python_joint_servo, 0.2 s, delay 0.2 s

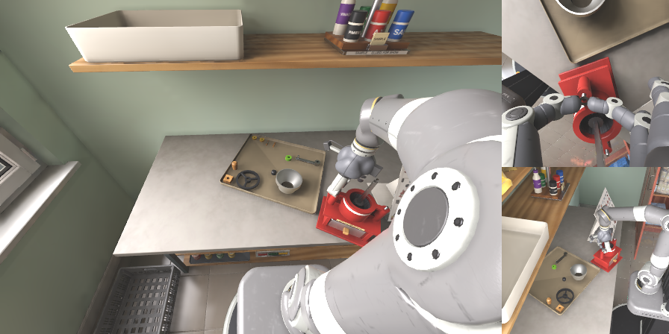R joints 26 -9 -2 124 -22 77 2, 372 -163 1002, 0 0 -100, 64 -77 0, 8, tips 0 -18 157, 30 101 173, 0 13 160, -30 100 174. Torso joints 635. Base. Camera 19 153 1503, 68 -3 -73, -4 -100 0
arm.servo_j([0.450, -0.155, -0.028, 2.162, -0.384, 1.343, 0.028])
arm.gripper.move(0.008)
arm.move_thumb(0.000, -0.018, 0.157)
arm.move_index(0.030, 0.101, 0.173)
arm.move_middle(0.000, 0.013, 0.160)
arm.move_ring(-0.030, 0.100, 0.174)
torso.move(0.635)
base.move(0.000, 0.000, 0.000)

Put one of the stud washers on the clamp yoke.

arm.servo_j([0.415, -0.082, 0.017, 2.050, -0.306, 1.360, 0.198])
arm.gripper.move(0.019)
arm.move_thumb(0.000, -0.023, 0.157)
arm.move_index(0.030, 0.123, 0.158)
arm.move_middle(0.000, 0.021, 0.160)
arm.move_ring(-0.030, 0.122, 0.159)
